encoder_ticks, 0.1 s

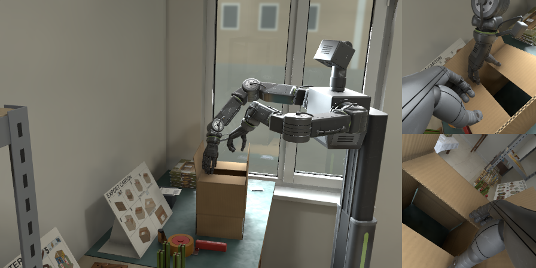R joints 99 28 -131 79 -33 28 120, 573 -91 1073, 0 0 -100, 31 95 0, 81, tips 13 -9 104, 18 89 104, 3 90 105, -10 90 102, -24 88 86. L joints 91 33 -91 115 64 -69 68, 479 7 1201, -12 -8 -99, -92 38 8, 23, tips 13 -21 105, 17 -57 105, 3 -57 105, -10 -57 102, -23 -59 92. Torso joints 922. Base. Camera 803 1620 1714, -10 -96 -26, -100 9 2
3173,2362,552,2942,1670,2365,3417,81,13,-9,104,18,89,104,3,90,105,-10,90,102,-24,88,86,3084,2426,1013,3362,2774,1265,2820,23,13,-21,105,17,-57,105,3,-57,105,-10,-57,102,-23,-59,92,922,0,0,2048

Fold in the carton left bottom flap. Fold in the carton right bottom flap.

3171,2363,553,2940,1670,2366,3415,81,14,-8,104,18,89,104,3,90,105,-10,90,102,-24,88,86,3039,2446,1031,3478,2658,1257,3025,23,13,-22,105,17,-57,105,3,-57,105,-11,-57,102,-24,-60,92,922,0,0,2048
